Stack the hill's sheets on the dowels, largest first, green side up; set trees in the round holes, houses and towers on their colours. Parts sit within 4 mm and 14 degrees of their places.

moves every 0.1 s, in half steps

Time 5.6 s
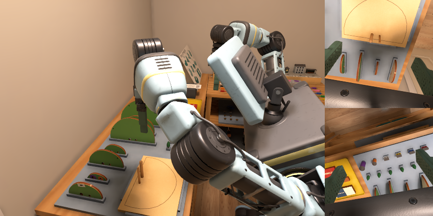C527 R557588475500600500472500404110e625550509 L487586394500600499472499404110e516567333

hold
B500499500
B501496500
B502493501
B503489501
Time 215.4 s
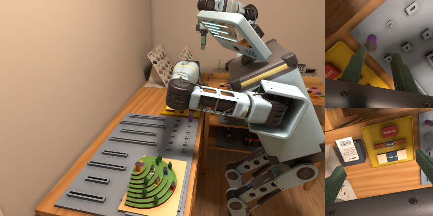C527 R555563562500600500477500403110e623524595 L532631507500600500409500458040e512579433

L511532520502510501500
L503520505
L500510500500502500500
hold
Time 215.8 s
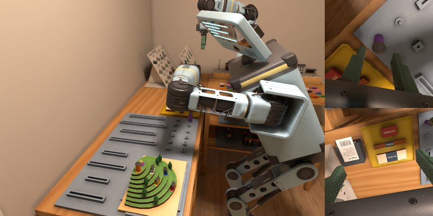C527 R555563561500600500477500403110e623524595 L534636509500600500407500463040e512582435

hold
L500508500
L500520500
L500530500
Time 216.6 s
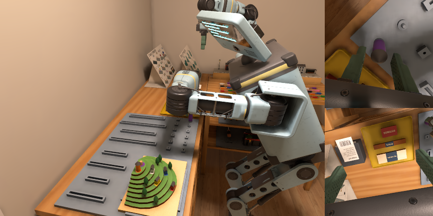C527 R555563562500600500477500403110e623524595 L534644510500600501407501463040e512586435

hold
hold
L498500499500500500481
hold
hold
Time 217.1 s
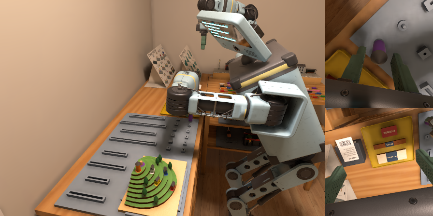C527 R555563562500600500477500403110e623524595 L534644510500600501407501463040e512587435

hold
hold
hold
hold
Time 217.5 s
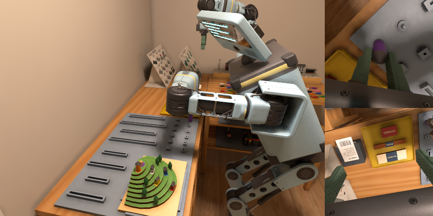C527 R555563562500600500477500403110e623524595 L534644510500600501407501463023e512587435

hold
L500494500
L500482500500500500497
L497470495
L493462487e500472481
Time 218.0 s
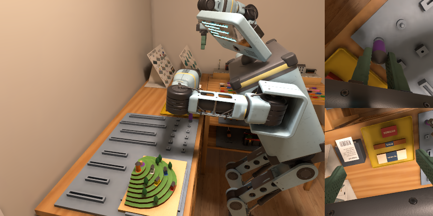C527 R555563562500600500477500403110e623524595 L534642509500600501407501463023e512585435

L483458467
L470460442
L459464424
L453470414
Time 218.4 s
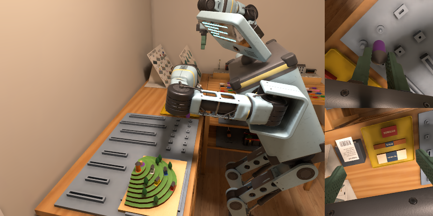C527 R555563562500600500477500403110e623524595 L529633500500600501407501463023e512580422

L453474410
L452478412e517490405
L452480412
L453480410
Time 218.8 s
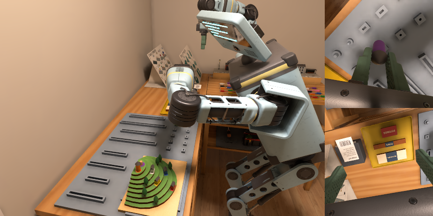C527 R555563562500600500477500403110e623524595 L517627479500600501407501463023e515579402

L451482409
L451482409
L451482409
L451482409e538500430
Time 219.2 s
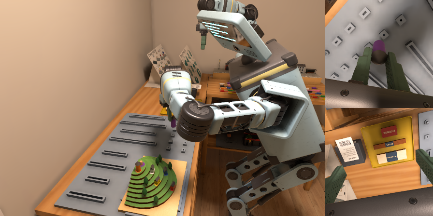C527 R555563562500600500477500403110e623524595 L506623459500600501407501463023e521581384

L453482410e537498440
L453482410e538498445
L451482409
L451482409
